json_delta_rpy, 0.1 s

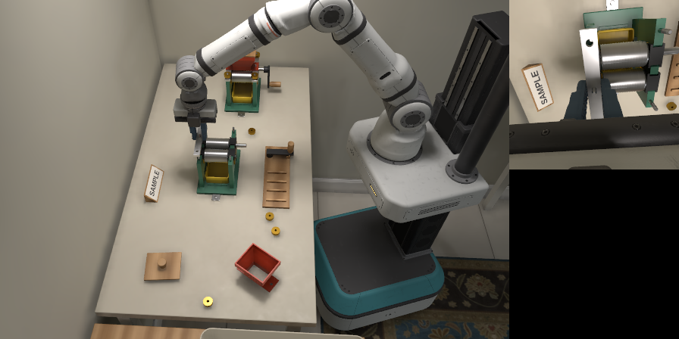R 623 -139 166, -1 0 -100, -95 32 1, 17. Base. Camera 711 799 1142, -16 -61 -77, -96 26 -1

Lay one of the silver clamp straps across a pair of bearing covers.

{"arm": {"position": {"x": -0.7, "y": -1.0, "z": -2.8}, "grip": 0.09}}
